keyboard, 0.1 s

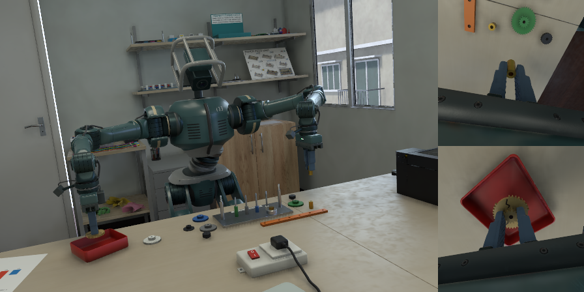R -426 412 1136, 0 100 0, -32 0 95, 20. L 301 344 1390, 0 100 0, -32 0 95, 14. Base. Camera 1233, -2 17 99, 100 10 0

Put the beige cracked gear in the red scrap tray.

R> d2 f3 x6 L> x5
